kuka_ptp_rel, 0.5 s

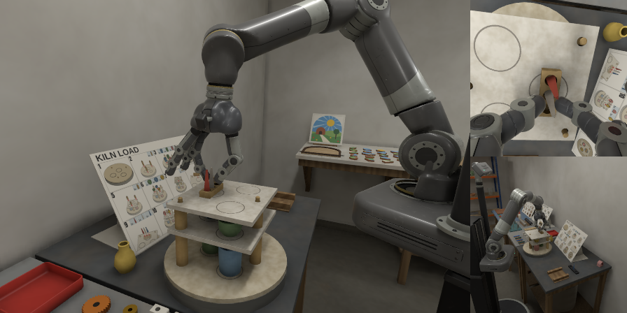R joints -9 27 62 101 -52 76 25, 359 443 247, 7 4 -100, 83 55 8, 11, tips 0 -16 176, 30 100 175, 0 18 178, -30 95 176. Torso joints 766. Base. Camera -150 767 441, 77 -59 -24, -60 -80 2

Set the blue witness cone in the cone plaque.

PTP_REL {A1 2.63, A2 -2.42, A3 2.43, A4 -3.69, A5 0.68, A6 6.23, A7 -5.80}
GRIP(43.7)
SET_thumb({thumb_x 0.0, thumb_y -13.4, thumb_z 0.0})
SET_index({index_x 0.0, index_y 19.7, index_z -13.9})
SET_middle({middle_x 0.0, middle_y 11.3, middle_z 0.0})
SET_ring({ring_x 0.0, ring_y 22.6, ring_z -14.9})
